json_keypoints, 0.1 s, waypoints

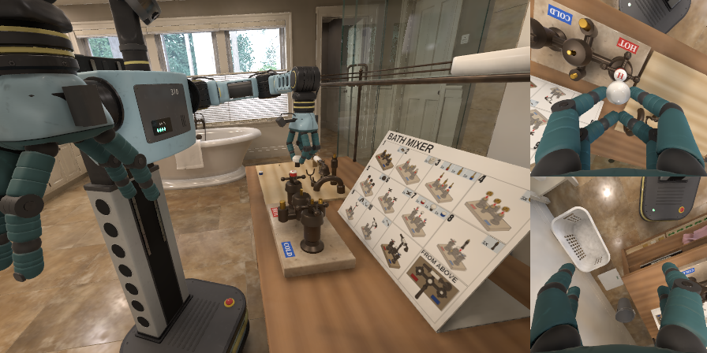R 345 -429 304, 0 0 -100, 0 100 0, 112, tips 19 -66 131, 19 66 131, -19 66 131, -19 -66 131. L 478 119 205, -4 -4 -100, -71 70 0, 24, tips 19 20 131, 19 -21 131, -19 -6 126, -19 6 127. Base. Camera 586 -578 416, -30 89 -36, 95 29 -7
{"right": {"points": [344.9, -428.9, 423.9, 344.7, -494.8, 303.9, 344.6, -363.1, 303.9], "thumb": [18.6, -65.8, 131.2], "index": [18.6, 65.7, 131.2], "middle": [-18.6, 65.7, 131.2], "ring": [-18.6, -65.7, 131.2]}, "left": {"points": [482.3, 123.7, 324.6, 462.2, 135.0, 204.7, 493.8, 104.0, 204.7], "thumb": [18.5, 19.7, 130.7], "index": [18.6, -20.8, 130.7], "middle": [-18.6, -6.3, 126.3], "ring": [-18.6, 6.2, 126.6]}, "base": [0.0, 0.0, 0.000]}

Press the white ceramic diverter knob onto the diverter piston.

{"right": {"points": [344.7, -429.4, 423.8, 344.7, -495.1, 303.7, 344.6, -363.4, 303.9]}, "left": {"points": [506.1, 40.1, 307.9, 492.9, 45.9, 187.8, 511.5, 23.0, 188.3], "thumb": [18.5, 6.5, 125.6], "index": [18.6, -0.9, 123.0], "middle": [-18.6, -1.0, 123.7], "ring": [-18.6, 0.3, 123.9]}, "base": [0.2, -0.5, 0.000]}
